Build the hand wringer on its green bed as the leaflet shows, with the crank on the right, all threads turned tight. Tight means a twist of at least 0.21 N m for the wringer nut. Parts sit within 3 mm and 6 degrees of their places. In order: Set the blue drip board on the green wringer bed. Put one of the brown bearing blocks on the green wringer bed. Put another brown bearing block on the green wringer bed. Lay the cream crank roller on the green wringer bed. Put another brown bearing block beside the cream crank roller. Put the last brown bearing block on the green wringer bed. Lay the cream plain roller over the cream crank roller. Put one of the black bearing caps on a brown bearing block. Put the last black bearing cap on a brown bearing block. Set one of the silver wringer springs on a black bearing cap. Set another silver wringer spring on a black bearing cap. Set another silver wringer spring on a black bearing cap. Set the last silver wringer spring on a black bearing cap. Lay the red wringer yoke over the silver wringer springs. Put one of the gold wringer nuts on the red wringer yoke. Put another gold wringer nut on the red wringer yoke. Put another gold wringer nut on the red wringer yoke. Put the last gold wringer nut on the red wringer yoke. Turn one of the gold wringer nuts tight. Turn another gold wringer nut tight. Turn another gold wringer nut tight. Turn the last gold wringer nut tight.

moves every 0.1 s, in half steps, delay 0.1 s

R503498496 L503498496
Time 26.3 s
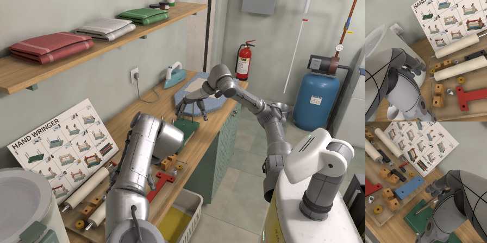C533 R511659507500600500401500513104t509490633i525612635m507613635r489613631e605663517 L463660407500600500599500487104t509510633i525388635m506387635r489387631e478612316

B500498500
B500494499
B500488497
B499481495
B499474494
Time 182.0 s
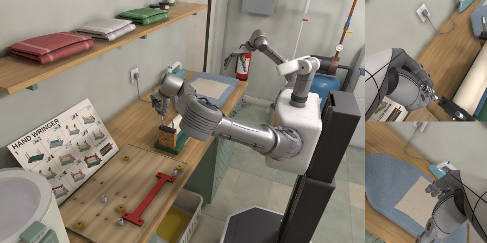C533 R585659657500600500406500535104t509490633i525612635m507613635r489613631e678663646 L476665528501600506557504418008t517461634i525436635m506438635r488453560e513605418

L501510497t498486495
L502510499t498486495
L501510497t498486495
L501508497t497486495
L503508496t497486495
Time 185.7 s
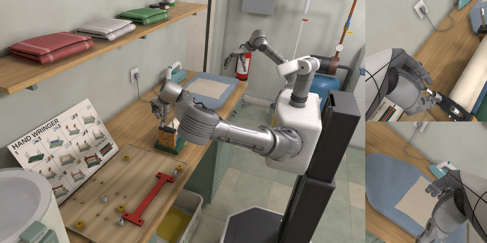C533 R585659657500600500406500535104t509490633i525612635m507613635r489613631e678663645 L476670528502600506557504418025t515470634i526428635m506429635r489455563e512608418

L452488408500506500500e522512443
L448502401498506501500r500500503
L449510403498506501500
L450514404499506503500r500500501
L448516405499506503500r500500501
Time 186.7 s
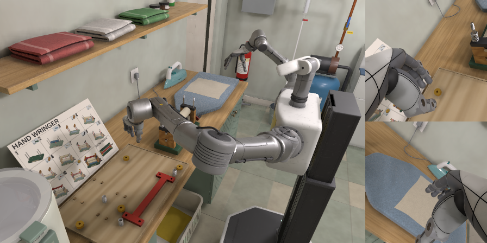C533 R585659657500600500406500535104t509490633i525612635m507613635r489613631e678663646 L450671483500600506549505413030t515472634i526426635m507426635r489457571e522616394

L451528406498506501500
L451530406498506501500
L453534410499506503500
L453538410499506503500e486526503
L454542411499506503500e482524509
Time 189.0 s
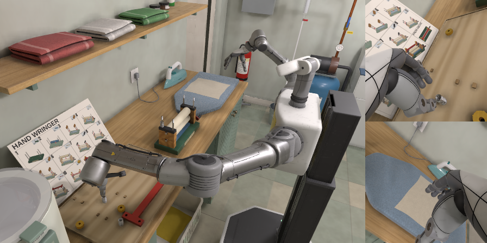C533 R584659657500600500406500535104t509490633i525612635m507613635r489613631e678663646 L424699436498600505539505408030t515472634i526426635m507426635r489457571e516636393

L504554498e492518506
L502556499
L502548499
L504534498
L504516498500500500500
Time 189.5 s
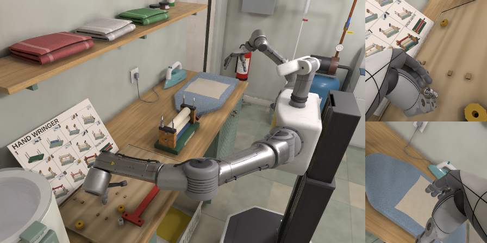C533 R584659657500600500406500535104t509490633i525612635m507613635r489613631e678663646 L424711436498600505539505408030t515472634i526426635m507426635r489457571e515640393

hold
hold
Lt500498500i500501500m500501500
Lt501495500i500504500m500504500
Li500504500
Lt501496500i500504500m500504500
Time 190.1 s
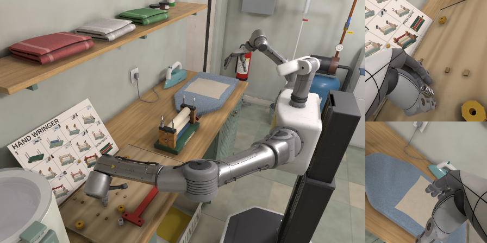C533 R584659657500600500406500535104t509490633i525612635m507613635r489613631e678663646 L424713436498600505539505408024t515469634i526428635m507429635r489457571e514641393

Lt501497500i500504500m500504500
Lt501497500i500504500m500504500
Lt501497500i500505500m500504500
Lt501496500i500505500m500505500
Li500505500m500505500
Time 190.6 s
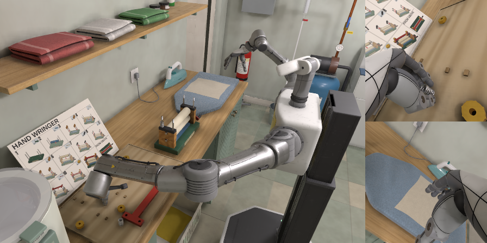C533 R584659657500600500406500535104t509490633i525612635m507613635r489613631e678663646 L424713436498600505539505408014t516465634i526435635m507434635r489457571e514641393

Lt500501500i500505500m500499500
Lt500497499i500501499m500502499
Lt501490497i499503499m499504498r500500498
Lt502485495i499504498m499507497r500500497
Lt501489497i499504499m499505498r500500497
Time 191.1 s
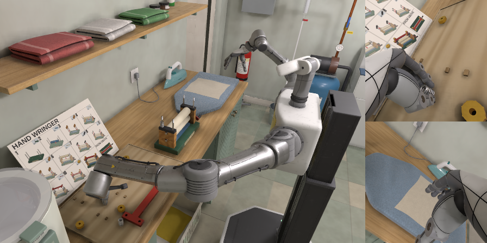C533 R584659657500600500406500535104t509490633i525612635m507613635r489613631e678663646 L424713436498600505539505408010t516463634i526438635m507436635r489456570e514641393

L502496499t501490497i499505498m500505498r500500497
L502480499t500491498i498506498r500500497
L503460501t500490497r500500497
L511432512500502500500t500490497m500505498r500499497
L521414527500504500500t500489497i499506498r500499497
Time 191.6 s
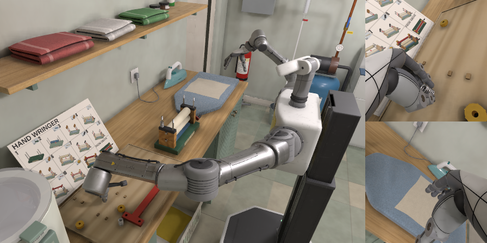C533 R584659657500600500406500535104t509490633i525612635m507613635r489613631e678663645 L424708436498600505539505408009t516462634i525437635m507436635r489456565e515640393

L538412546500508500500t500489497r500499497e517450493
L549418563500508500500t500488496m500506498r500499497e520452492
L557428574502508499500t500486495i499507497m500507497e520458492
L561436578502508499500t500486495r500499498
L562444580502510499500t500487495i498508497r500499499
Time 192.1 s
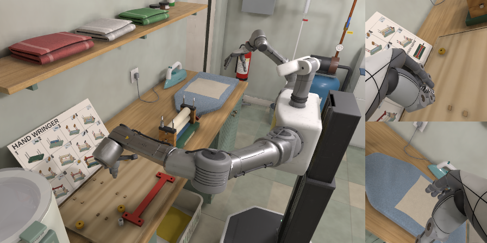C533 R585659657500600500406500535104t509490633i525612635m507613635r489613631e678663646 L436688451498600505533506406008t517462634i526438635m507437635r489455561e520628390

L563448582500510500500t500487496
L567452585499510498500t500487496
L568456586501510497500t500487496e501474511
L568460586502510499500t500486495
L569460588502510499500t500486495
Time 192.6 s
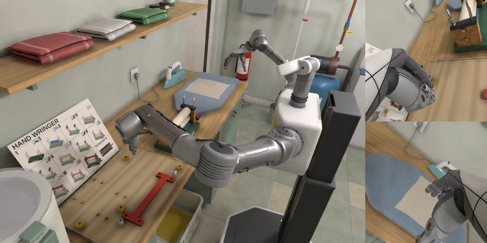C533 R584659657500600500406500535104t509490633i525612635m507613635r489613631e678663646 L452675472499600505525505403008t517462634i525438635m507437635r489454560e524621389

L569464588502510499500t500486495
L569466588502510499500t500487496e488476529
L569468588502510499500t500487496e485474532
L570470590502510499500t500487496e485474535
L570474590500510500500t499486496i499507498e481476542
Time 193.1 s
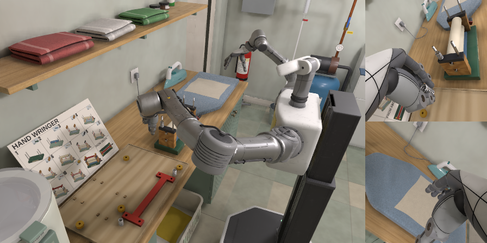C533 R584659657500600500406500535104t509490633i525612635m507613635r489613631e678663646 L470667496499600505516505401008t517462634i525438635m507437635r489454560e522615395

L570478590500508500500t499486496e481476546
L571482587502508499500t499486495e480476549
L566488583502506499500t499486495
L549500560502504499500t499487495
L530510536502504499500t499487495
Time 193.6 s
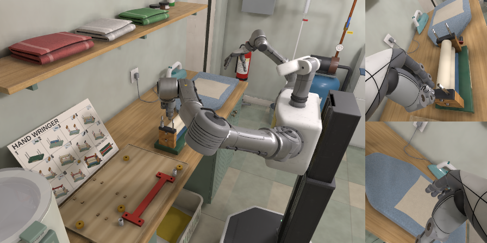C533 R585659657500600500406500535104t509490633i525612635m507613635r489613631e678663646 L488662518500600504510504401008t517462634i526438635m507437635r489454560e517608406

L515510515t499487495
L505504502t499487495
Lt499487495
Lt499487496
Lt499487496
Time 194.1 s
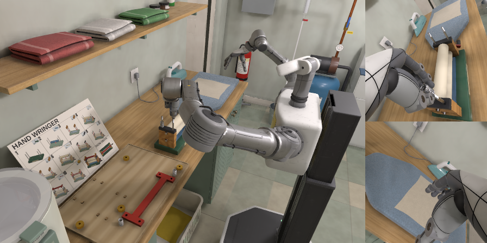C533 R584659657500600500406500535104t509490633i525612635m507613635r489613631e678663646 L490664521500600505508505400008t517462633i526438635m507437635r489454560e516608410

Lt499487496
L500498496t499487496
Lt499487496i498507497
L500500496t499487496
Lt499486496
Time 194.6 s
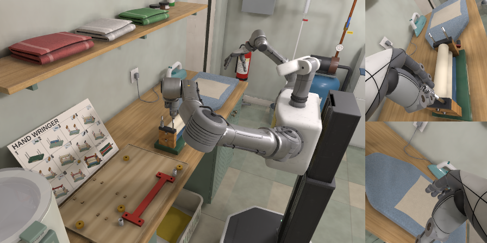C533 R585659657500600500406500535104t509490633i525612635m507613635r489613631e678663646 L490664521500600505508505400008t517462634i526438635m507437635r489454560e516608410

Lt499486496m500506498
Lt499486496
L501500497t499486495
L500504500502500499500t498487495
L500508500504500498500t498487495
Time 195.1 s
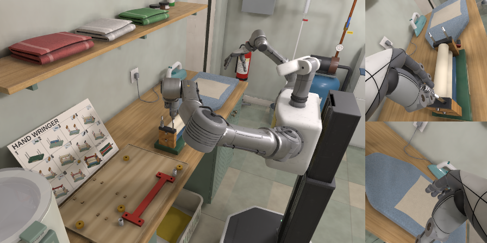C533 R585659657500600500406500535104t509490633i525612635m507613635r489613631e678663646 L490665521500600505508505400008t517462634i526438635m507437635r489454560e516608410

L499510498t498487496
L501510497t498487496
L501510497t498487496
L502510499t498486496
L501510497t498486496
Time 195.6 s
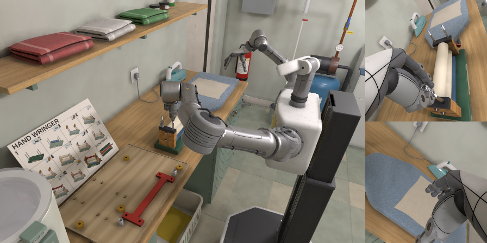C533 R585659657500600500406500535104t509490633i525612635m507613635r489613631e678663646 L490667522501600507508506401008t516462634i526438635m507437635r489454560e515610409

L501510497t498486495
L501510497t498486495
L501512497t498486495
L501512497t498486495
L501510497t498486495
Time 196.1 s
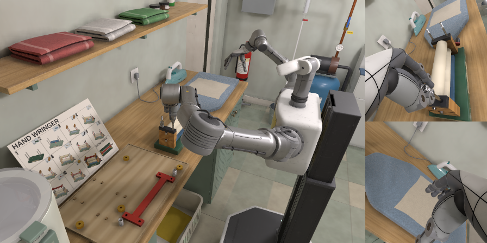C533 R585659657500600500406500535104t509490633i525612635m507613635r489613631e678663646 L490671522501600507508506401008t516462634i526438635m507437635r489454560e514611409

L501508497t498486495e500496504
L501506497t498486495e500496504
L502502499t498486495
Lt498486495
Lt498486495
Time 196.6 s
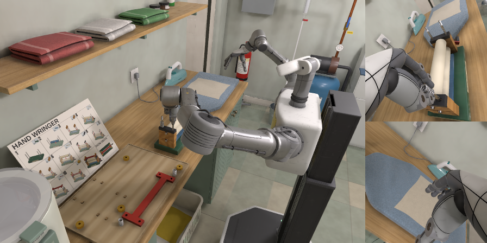C533 R585659657500600500406500535104t509490633i525612635m507613635r489613631e678663646 L490672522501600507508506401008t516462634i526438635m507437635r489454560e514611410

Lt498486495
L501506497t498486495
L501518497t497486495
L503530496t497486496
L504540498t497486496
L504538498t497486496i499506498m499506497
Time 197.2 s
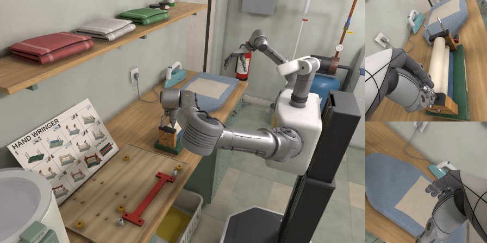C533 R585659657500600500406500535104t509490633i525612635m507613635r489613631e678663646 L490676522501600507508506401008t516462634i526438635m507437635r489454560e514612410

L501528497t497486495
L501512497t497486495
Lt497486495m500506497
Lt497487495
L501500497t497487495
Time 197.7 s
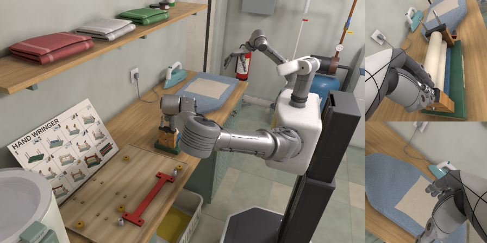C533 R585659657500600500406500535104t509490633i525612635m507613635r489613631e678663646 L490682522501600507508506401008t517462634i526438635m506437635r489454560e512615410

Lt497487496
Lt498493498i499503499m500503499
Lt500500501i499500500m500500501
Lt500501500i500499500m500499500
hold
L501490497t500501499i500499499m500499499
L503470496i500499500m500499500
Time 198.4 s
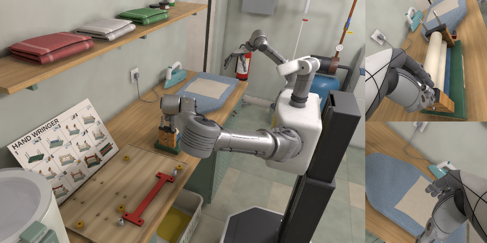C533 R585659657500600500406500535104t509490633i525612635m507613635r489613631e678663646 L490682522501600507508506401011t516464634i526436635m506436635r489454560e512615410

L503446496500506500500t499504500i500494500m500494500
L502428495500516500500t499508500i500490500m500491500r500502505e506482503
L502424487500526500500i500492500m500492500r500501506
L503430476498534501500r500501506
L504446460498538501500r500501506
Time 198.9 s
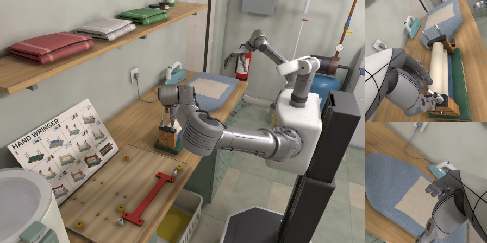C533 R585659657500600500406500535104t509490633i525612635m507613635r489613631e678663646 L490669521501600507498507400027t515471634i526428635m506428635r489455564e514612409

L506466447500540500500r500501505
L505486441499540498500
L506504438499540498500
L505516441499540498500e498522488
L505524445499538498500e497520490
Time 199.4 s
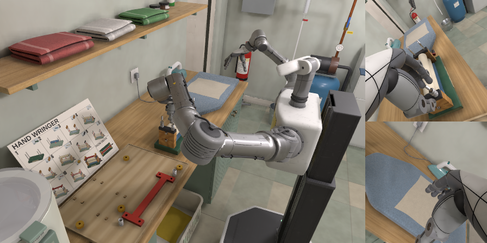C533 R585659657500600500406500535104t509490633i525612635m507613635r489613631e678663646 L491662509503600506465506407030t515473634i526427635m506426635r489456571e515616404

L505528450497538499500
L504532451498540501500
L504536453498540501500
L503538453500538500500
L505540457499538498500
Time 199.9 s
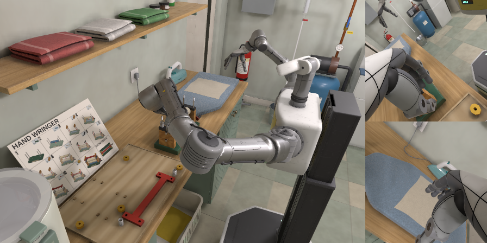C533 R585659657500600500406500535104t509490633i525612635m507613635r489613631e678663646 L492669496504600505435506424030t515473634i526427635m506426635r489456571e514622402

L505540457497540499500e489520508
L505542459498540501500e489518508
L504546460498538501500e489520508
L504550460498538501500
L505552461498538501500
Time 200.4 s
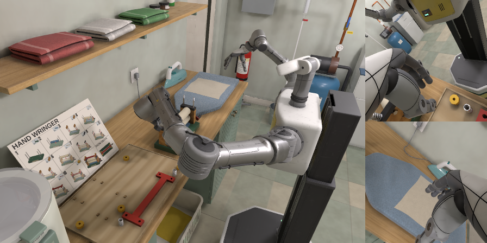C533 R585659657500600500406500535104t509490633i525612635m507613635r489613631e678663645 L492679486505600504413506450030t515473634i526427635m506426635r489456571e512628402

L504556464498538501500
L504560469498538501500
L503556476498532501500
L503546485500524500500
L503528492500514500500e490512512
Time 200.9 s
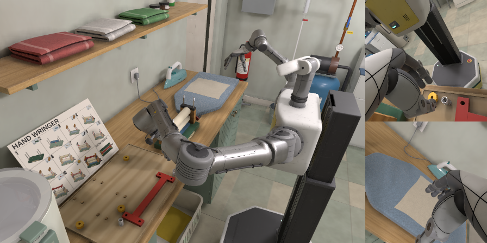C533 R584659657500600500406500535104t509490633i525612635m507613635r489613631e678663646 L493694477505600501402505481030t515473634i526427635m506426635r489456571e509635403

L503512496e494500510
hold
hold
hold
L501516497
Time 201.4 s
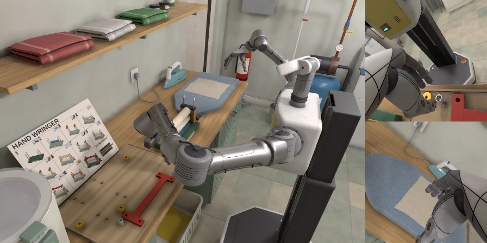C533 R585659657500600500406500535104t509490633i525612635m507613635r489613631e678663645 L493698477505600501401505487030t515473634i526427635m506426635r489456571e508636404

L501536497500498500500
L501550497
L501554497
L501546497500500500500
L502534499
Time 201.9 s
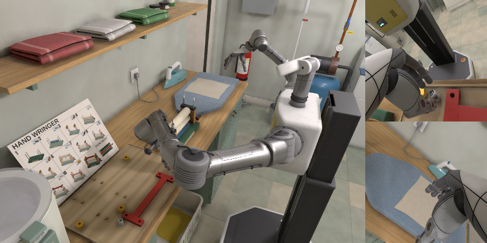C533 R585659657500600500406500535104t509490633i525612635m507613635r489613631e678663646 L493706477505600501401506486030t515473634i526427635m506426635r489456571e507641404

L502516499
hold
hold
hold
Lt500498501i500502501m500503501
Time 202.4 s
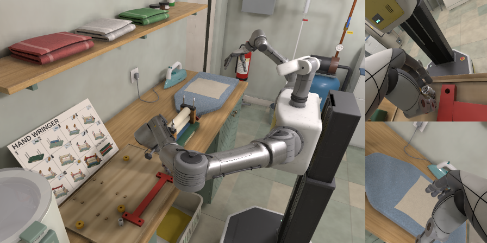C533 R585659657500600500406500535104t509490633i525612635m507613635r489613631e678663645 L493712477505600501401506486030t515473634i526427635m506426635r489456571e507643405

Lt500497501i500503501m500504501
Lt501496500i500504500m500505500
Lt501495500i500507500m500506500
Lt501495500i500506500m500506500
Li500506500m500505500
Lt501496500i500507499m500506499
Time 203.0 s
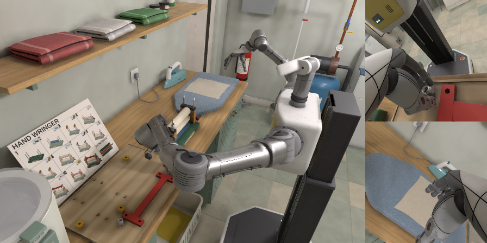C533 R585659657500600500406500535104t509490633i525612635m507613635r489613631e678663645 L493712477505600501401505486017t516467634i526434636m506434636r489456571e507643405

Lt501496500i500506500m500506500
Lt500499500m500503500
Lt501494498i499502499m500502498
Lt501488496i498504498m500504497r500500497
Lt502483494i498506497m500506496
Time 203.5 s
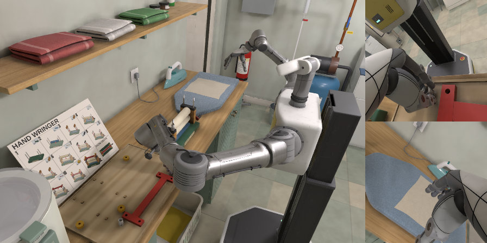C533 R585659657500600500406500535104t509490633i525612635m507613635r489613631e678663646 L493712477505600501401505486010t516465635i526439636m506438636r489456571e507643405

L501490497t501485495r500500497
L502472499t501485496i498508497m500508497r500500497
L503448505500494500500t501486496r500500497e502472504
L506426520500484500500t501486496r500500497e505460502
L510416540500474500500t501485495r500499497e504458507
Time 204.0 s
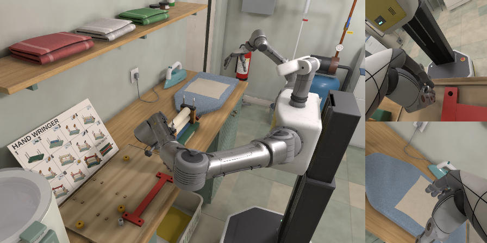C533 R584659657500600500406500535104t509490633i525612635m507613635r489613631e678663646 L493706477505600501401505485008t516463634i526439636m507438635r489456566e507640404

L515418560500468500500t501485495r500499497
L519426576500464500500t501485495r500499497
L520434585502460499500t501485495
L520444586502460499500t501485495r500499498e494468528
L521450584502460499500t501485495
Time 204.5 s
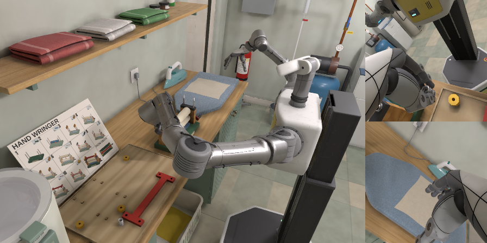C533 R585659657500600500406500535104t509490633i525612635m507613635r489613631e678663646 L497687493504600501410505457008t516463634i525439636m507438635r489455562e507631408

L521456584502460499500t501486495m499508496r500499499
L520460585503460501500t501486495
L520464585503460501500t500486495e495470534
L520464585503460501500t500486496e497466538
L522466585503460501500t500486496i499508497e498464539
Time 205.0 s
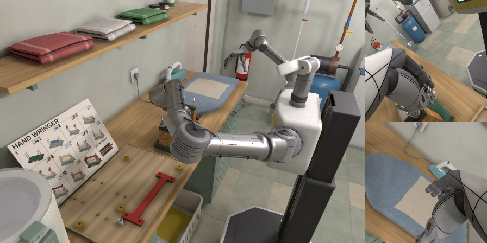C533 R584659657500600500406500535104t509490633i525612635m507613635r489613631e678663646 L502676516504600502430505428008t516463634i525439636m506438635r489454560e506623416

L522470585503462501500t500486496e500462543
L520470586503460501500t500485495m500507497e501456549
L521472588503460501500t500485495e506450555
L522472590504460503500t500485495e510444562
L521474593504460503500t500485495e517440570
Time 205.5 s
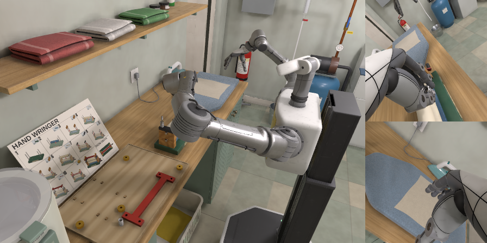C533 R584659657500600500406500535104t509490633i525612635m507613635r489613631e678663646 L507668539503600504459505409008t516463634i526439635m506438635r489454560e507611429

L523476596503460501500t500485495e523434583
L523478601503462501500t500485495e531430594
L525480604502462504500t500486495
L525484604502464504500t500486495
L523494587504472503500t500486495
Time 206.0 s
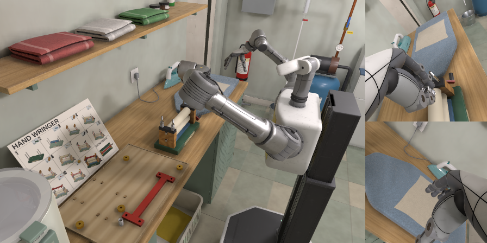C533 R584659657500600500406500535104t509490633i525612635m507613635r489613631e678663646 L513662564502600504493504400008t516463634i526439635m507438635r489454560e514594451

L515508558504480503500t500486496e534470570
L506512529t500486496e523482544
L502508508503496501500t500486496
L500502500t500485495
Lt500485495
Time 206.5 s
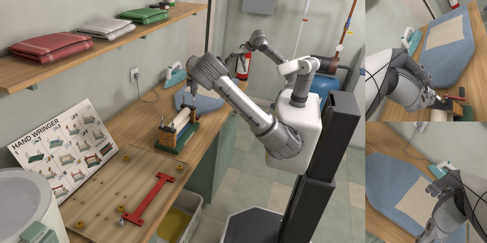C533 R585659657500600500406500535104t509490633i525612635m507613635r489613631e677663646 L516663578500600505508505400008t516463634i526439635m507438635r489454560e522587466

Lt500485495
L503500496t500486495
L503504496504500498500t499486495
L501508497t499486495
L500510496t499486496
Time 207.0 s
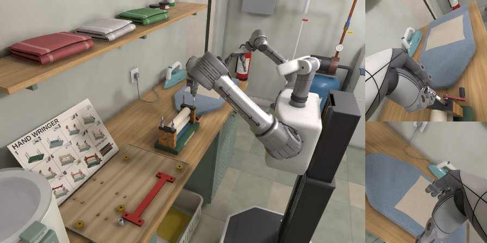C533 R585659657500600500406500535104t509490633i525612635m507613635r489613631e677663646 L516663579501600506508506401008t516463634i526439635m507438635r489454560e522587466

L503510496t499486496
L503510496t499486496
L502510499t499485495
L501510497t499485495
L501508497t499485495i498507498
